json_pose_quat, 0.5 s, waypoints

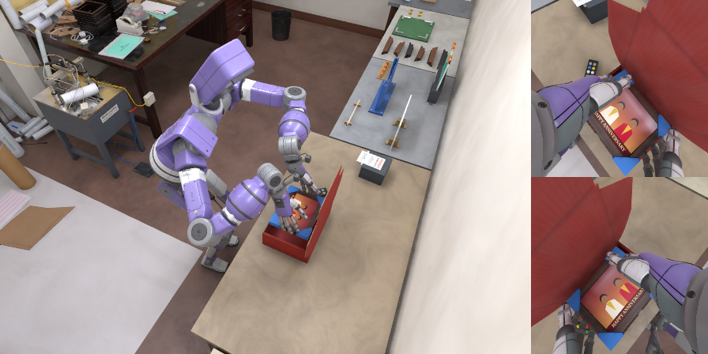R 473 -225 184, 32 64 -70, 16 -77 -62, 40, tips 69 87 87, 33 137 103, 6 148 108, -22 139 104. L 484 -188 183, 4 -71 -70, -45 -64 62, 40, tips 69 -88 86, 33 -137 103, 6 -147 109, -22 -139 104. Base. Camera 540 -988 1269, -15 62 -77, 97 24 1
{"right": {"position": [0.473, -0.225, 0.184], "rotation": [0.341, -0.922, -0.019, -0.183], "gripper": 0.040, "thumb": [0.069, 0.087, 0.087], "index": [0.033, 0.137, 0.103], "middle": [0.006, 0.148, 0.108], "ring": [-0.022, 0.139, 0.104]}, "left": {"position": [0.484, -0.188, 0.183], "rotation": [0.371, 0.899, -0.207, 0.110], "gripper": 0.040, "thumb": [0.069, -0.088, 0.086], "index": [0.033, -0.137, 0.103], "middle": [0.006, -0.147, 0.109], "ring": [-0.022, -0.139, 0.104]}, "base": [0.000, 0.000, 0.000]}

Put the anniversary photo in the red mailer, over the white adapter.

{"right": {"position": [0.479, -0.212, 0.172], "rotation": [0.368, -0.911, -0.026, -0.185], "gripper": 0.026, "thumb": [0.069, 0.087, 0.086], "index": [0.033, 0.140, 0.100], "middle": [0.007, 0.128, 0.122], "ring": [-0.018, 0.118, 0.119]}, "left": {"position": [0.482, -0.199, 0.171], "rotation": [0.397, 0.887, -0.210, 0.109], "gripper": 0.025, "thumb": [0.069, -0.088, 0.087], "middle": [0.008, -0.128, 0.122], "ring": [-0.019, -0.117, 0.118]}}
